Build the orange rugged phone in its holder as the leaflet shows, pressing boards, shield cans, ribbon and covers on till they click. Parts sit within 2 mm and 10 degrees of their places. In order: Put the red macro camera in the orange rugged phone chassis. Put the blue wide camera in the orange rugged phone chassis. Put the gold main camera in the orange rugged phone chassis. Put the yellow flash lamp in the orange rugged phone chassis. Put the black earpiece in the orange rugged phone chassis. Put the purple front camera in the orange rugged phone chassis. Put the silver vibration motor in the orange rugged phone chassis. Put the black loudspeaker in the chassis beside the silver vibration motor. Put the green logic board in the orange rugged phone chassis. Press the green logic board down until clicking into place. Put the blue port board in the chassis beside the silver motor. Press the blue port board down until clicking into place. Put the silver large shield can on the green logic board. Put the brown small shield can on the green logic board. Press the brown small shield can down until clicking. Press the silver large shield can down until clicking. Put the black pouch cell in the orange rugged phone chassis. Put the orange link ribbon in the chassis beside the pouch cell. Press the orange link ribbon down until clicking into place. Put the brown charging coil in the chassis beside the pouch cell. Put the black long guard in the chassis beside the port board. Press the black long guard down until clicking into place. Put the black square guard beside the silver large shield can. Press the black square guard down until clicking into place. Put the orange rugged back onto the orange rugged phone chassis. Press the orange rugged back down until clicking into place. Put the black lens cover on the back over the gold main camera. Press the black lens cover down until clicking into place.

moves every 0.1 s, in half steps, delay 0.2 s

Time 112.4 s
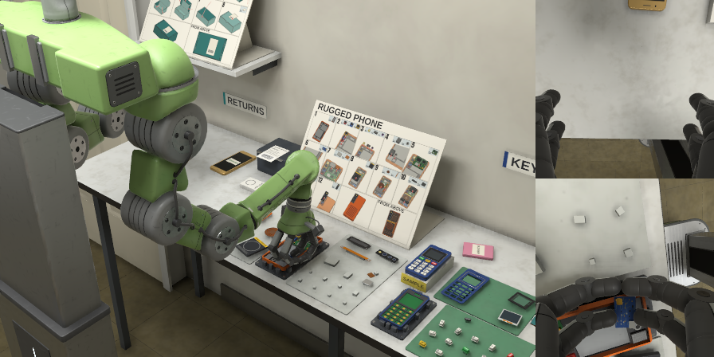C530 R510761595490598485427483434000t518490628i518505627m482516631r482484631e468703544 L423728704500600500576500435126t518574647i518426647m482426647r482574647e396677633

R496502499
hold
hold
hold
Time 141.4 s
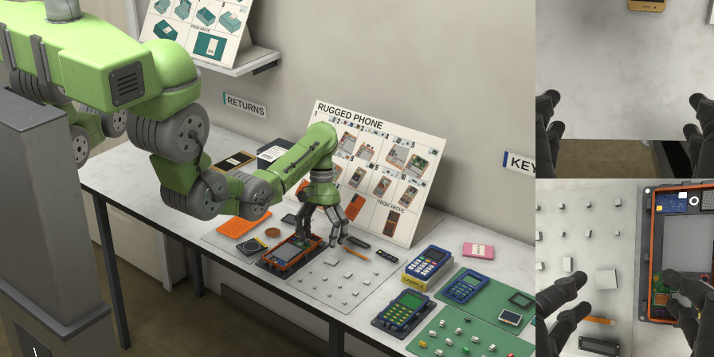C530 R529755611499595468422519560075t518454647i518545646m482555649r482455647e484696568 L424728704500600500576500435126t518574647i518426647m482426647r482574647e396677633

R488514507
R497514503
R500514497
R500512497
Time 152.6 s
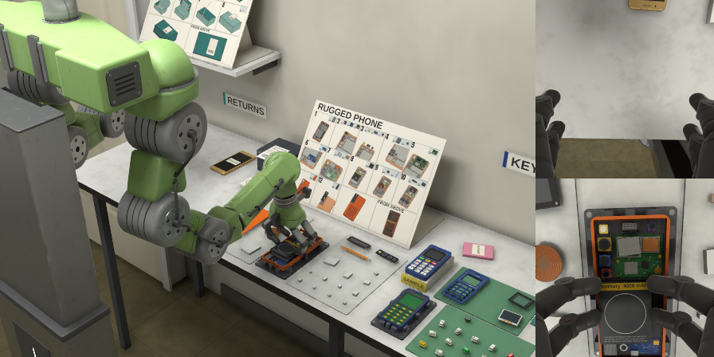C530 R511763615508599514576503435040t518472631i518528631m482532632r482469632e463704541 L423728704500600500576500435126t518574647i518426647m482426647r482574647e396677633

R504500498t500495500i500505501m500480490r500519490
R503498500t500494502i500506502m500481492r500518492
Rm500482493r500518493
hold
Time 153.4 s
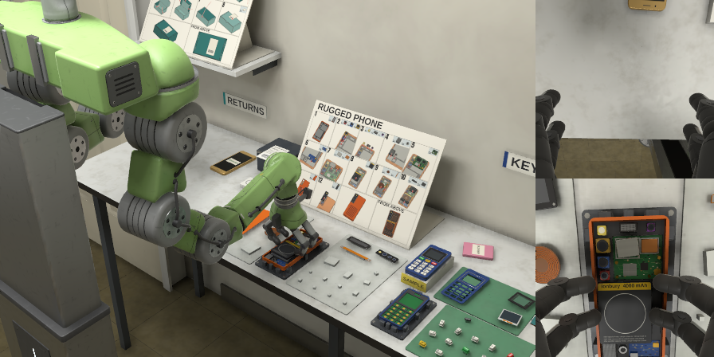C530 R511763615508599514576503435053t518466634i518535634m482531633r482468633e464704542 L423728704500600500576500435126t518574647i518426647m482426647r482574647e396677633

R501490499r500514497
R500482500m500488497r500513497
R500476500m500489497r500512497
R500476497m500490497r500511497
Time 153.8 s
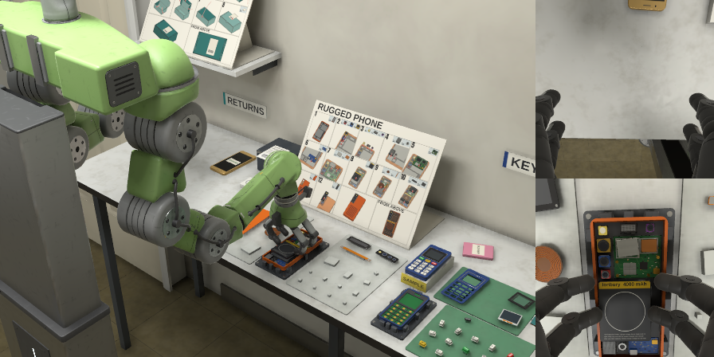C530 R511762615508599514576503435055t518465636i518536635m482531635r482469635e464703542 L423728704500600500576500435126t518574647i518426647m482426647r482574647e396677633

R498476496r500510497
R500484497m500491497r500509497
Rm500492497r500508497
Rm500493497r500507497
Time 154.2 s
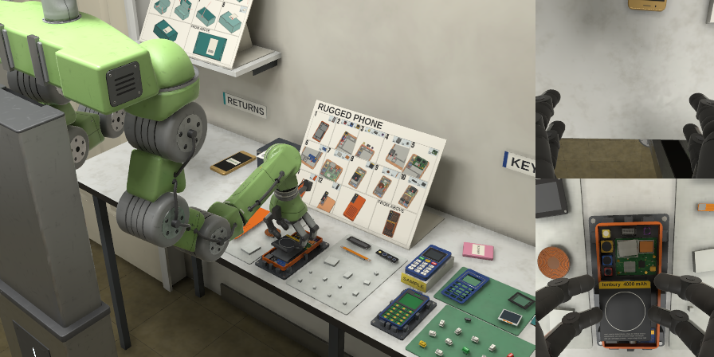C530 R511757615508599514576503435055t518464636i518536635m482531635r482469635e464702542 L423728704500600500576500435126t518574647i518426647m482426647r482574647e396677633

R499498499m500494497r500506497
Rm500495498r500505498
Rm500496498
Rr500504498
Rm500497499r500503499
R500502497m500498499r500502499
R500510497m500499499r500501499
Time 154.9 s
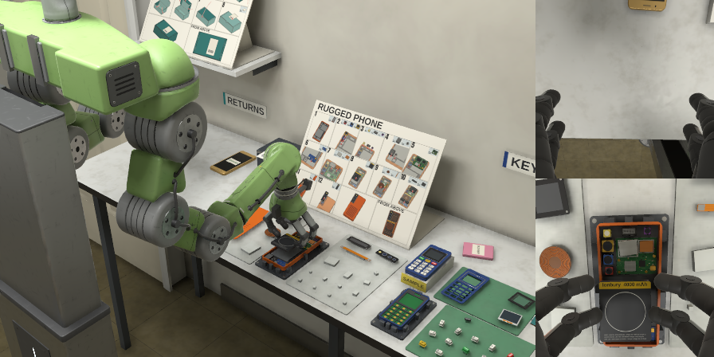C530 R511757615508599514576503435055t518464636i518536635m482531634r482469635e464702542 L423728704500600500576500435126t518574647i518426647m482426647r482574647e396677633

R500520497m500500499r500500499
R499524499m500501500r500499500
R497522497
R497514497m500503501r500496501
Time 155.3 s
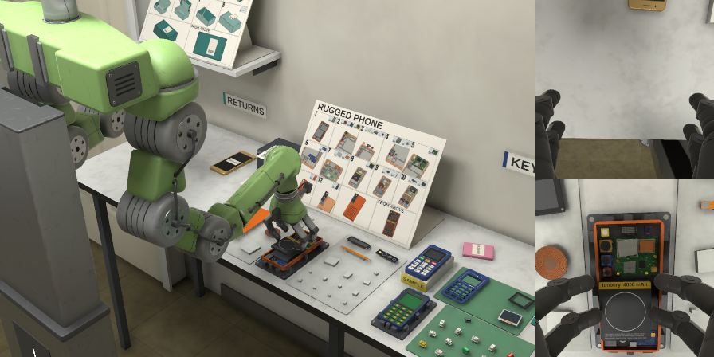C530 R511760615508599514576503435055t518464636i518536635m482531634r482469634e464703542 L423728704500600500576500435126t518574647i518426647m482426647r482574647e396677633

R496508496m500504501r500496501
R497504497
R499504499
R501504499r500498501
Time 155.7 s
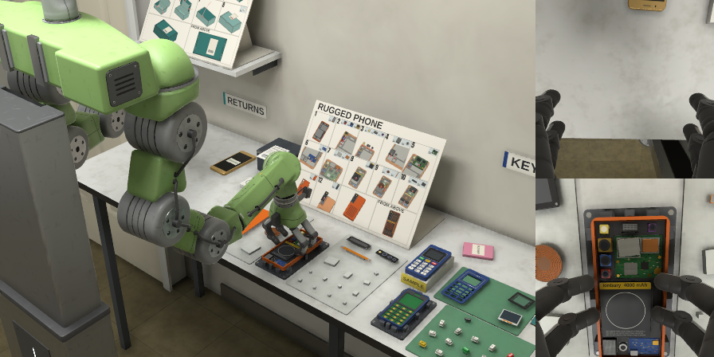C530 R511762615508599514576503435055t518464636i518536635m482534635r482466635e463704541 L423728704500600500576500435126t518574647i518426647m482426647r482574647e396677633

R504504498t500499501i500502503m500502503r500495504
Rt500498502r500495505
R501504499499502499500t500498502m500502503r500494505
Rm500503503r500499502
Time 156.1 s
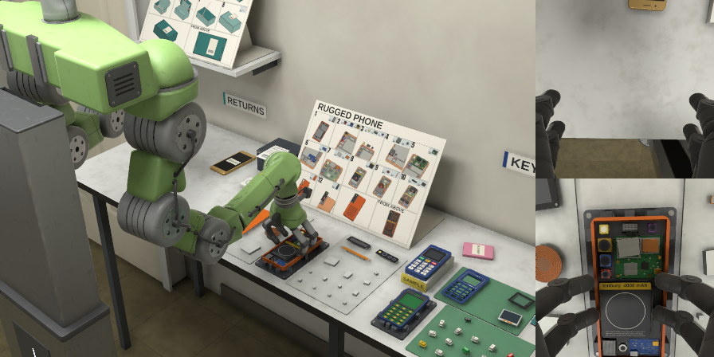C530 R511762615508599514576503435057t518464636i518537637m482535636r482464636e464704542 L423728704500600500576500435126t518574647i518426647m482426647r482574647e396677633

R500502497500500500500m500504502r500501499
Rm500505502r500502499
R501500496
R501496496m500505502
R501492496m500506501
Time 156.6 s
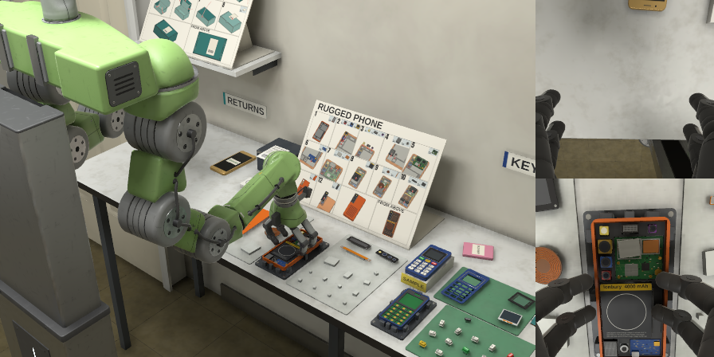C530 R511762615509599513576502435060t518462638i518538638m482535638r482462638e464704542 L423728704500600500576500435126t518574647i518426647m482426647r482574647e396677633

R501484496m500506501
R501478496
R500474497m500501500
R499476499m500497499
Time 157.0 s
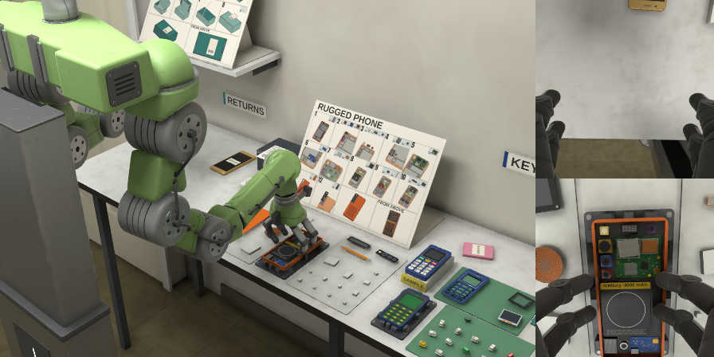C530 R511761615508599513576502435060t518462638i518538638m482539639r482462638e464703542 L423728704500600500576500435126t518574647i518426647m482426647r482574647e396677633

R500484500
hold
hold
Re500484497
